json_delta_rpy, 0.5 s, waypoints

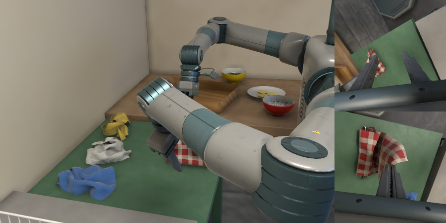R 503 -9 154, 0 34 -94, 0 94 34, 2. L 437 298 222, -7 -54 -84, 36 77 -52, 60. Base. Camera 241 1066 694, 27 -88 -39, -96 -28 -4

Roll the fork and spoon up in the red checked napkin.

{"right": {"position": {"x": -1.1, "y": -32.1, "z": -8.3}, "rotation": {"roll": 5.7, "pitch": -0.1, "yaw": 0.0}, "grip": 0.00}, "left": {"position": {"x": 0.0, "y": -0.4, "z": -0.1}}, "base": {"forward": 0.1, "left": -0.2, "turn_left": 0.0}}
